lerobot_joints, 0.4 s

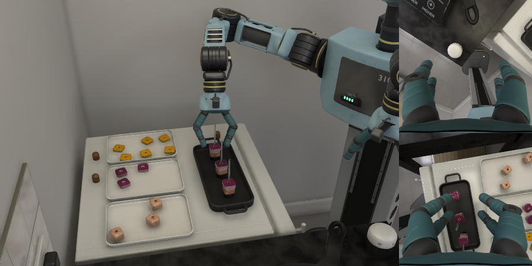R joints 124 73 -116 117 -77 68 -94, 475 -245 182, 29 29 -91, 71 -70 0, 46, tips 19 -31 131, 19 31 131, -19 32 131, -19 -32 131. L joints 118 47 -89 109 -64 104 -25, 399 164 284, 0 0 -100, 0 -100 0, 112, tips 19 66 131, 19 -66 131, -19 -66 131, -19 66 131. Torso joints 682. Base. Camera 1164 384 837, -59 -59 -56, -70 71 -1
{"right_j1.pos": 123.8, "right_j2.pos": 73.3, "right_j3.pos": -115.6, "right_j4.pos": 117.0, "right_j5.pos": -77.1, "right_j6.pos": 67.5, "right_j7.pos": -94.1, "right_grip.pos": 42, "right_thumb_x.pos": 18.6, "right_thumb_y.pos": -31.4, "right_thumb_z.pos": 130.9, "right_index_x.pos": 18.6, "right_index_y.pos": 31.3, "right_index_z.pos": 130.9, "right_middle_x.pos": -18.6, "right_middle_y.pos": 32.0, "right_middle_z.pos": 130.9, "right_ring_x.pos": -18.6, "right_ring_y.pos": -32.1, "right_ring_z.pos": 131.0, "left_j1.pos": 118.4, "left_j2.pos": 47.4, "left_j3.pos": -88.7, "left_j4.pos": 109.3, "left_j5.pos": -63.9, "left_j6.pos": 104.1, "left_j7.pos": -24.7, "left_grip.pos": 100, "left_thumb_x.pos": 18.6, "left_thumb_y.pos": 66.1, "left_thumb_z.pos": 131.0, "left_index_x.pos": 18.6, "left_index_y.pos": -66.1, "left_index_z.pos": 131.1, "left_middle_x.pos": -18.6, "left_middle_y.pos": -66.1, "left_middle_z.pos": 131.1, "left_ring_x.pos": -18.6, "left_ring_y.pos": 66.1, "left_ring_z.pos": 131.0, "t1.pos": 681.9, "forward.pos": 0.0, "left.pos": 0.0, "turn_left.pos": 0.0}

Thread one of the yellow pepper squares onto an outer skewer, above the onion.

{"right_j1.pos": 121.2, "right_j2.pos": 90.2, "right_j3.pos": -116.5, "right_j4.pos": 110.9, "right_j5.pos": -85.9, "right_j6.pos": 70.3, "right_j7.pos": -96.2, "right_grip.pos": 42, "right_thumb_x.pos": 18.6, "right_thumb_y.pos": -31.4, "right_thumb_z.pos": 130.9, "right_index_x.pos": 18.6, "right_index_y.pos": 32.0, "right_index_z.pos": 130.6, "right_middle_x.pos": -18.6, "right_middle_y.pos": 31.9, "right_middle_z.pos": 131.0, "right_ring_x.pos": -18.6, "right_ring_y.pos": -32.3, "right_ring_z.pos": 130.9, "left_j1.pos": 118.4, "left_j2.pos": 47.4, "left_j3.pos": -88.7, "left_j4.pos": 109.2, "left_j5.pos": -64.0, "left_j6.pos": 104.1, "left_j7.pos": -24.7, "left_grip.pos": 100, "left_thumb_x.pos": 18.6, "left_thumb_y.pos": 66.1, "left_thumb_z.pos": 131.0, "left_index_x.pos": 18.6, "left_index_y.pos": -66.1, "left_index_z.pos": 131.1, "left_middle_x.pos": -18.6, "left_middle_y.pos": -66.1, "left_middle_z.pos": 131.1, "left_ring_x.pos": -18.6, "left_ring_y.pos": 66.1, "left_ring_z.pos": 131.0, "t1.pos": 682.0, "forward.pos": 0.1, "left.pos": 0.0, "turn_left.pos": 0.0}
